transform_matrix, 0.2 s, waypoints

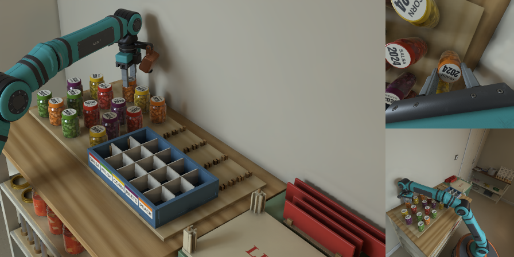R 794 550 92, 0 0 -100, 67 74 0, 49. Camera 371 -1114 946, 32 79 -53, 93 -36 3
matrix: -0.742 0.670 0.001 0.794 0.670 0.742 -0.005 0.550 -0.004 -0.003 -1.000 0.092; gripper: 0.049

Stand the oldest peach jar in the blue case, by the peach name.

matrix: -0.743 0.670 0.002 0.794 0.670 0.743 -0.001 0.550 -0.002 0.000 -1.000 0.110; gripper: 0.039
